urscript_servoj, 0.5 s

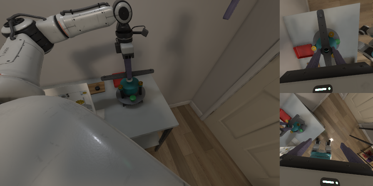R joints 147 -3 -124 45 153 -110 42, 439 -31 1335, 0 0 -100, 0 -100 0, 128. L joints 106 63 -94 100 99 -99 -3, 450 342 1053, 0 0 -100, -65 -76 0, 49. Torso joints 396. Base. Head 35 48. Camera 135 45 1364, 55 38 -74, 57 -82 0
servoj([2.5617, -0.0523, -2.1558, 0.7899, 2.6617, -1.9248, 0.7341]) # right
rq_move(0) # right
servoj([1.8450, 1.0942, -1.6365, 1.7461, 1.7258, -1.7271, -0.0472]) # left
rq_move(157) # left
set_torso([0.396])
set_base([0.000, 0.000, 0.0000])
set_head([0.6100, 0.8377])

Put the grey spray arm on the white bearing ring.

servoj([1.8286, 1.0986, -1.6406, 1.7535, 1.7152, -1.7087, -0.0462]) # left
rq_move(176) # left
set_base([0.000, 0.000, 0.0002])
set_head([0.6089, 0.8369])
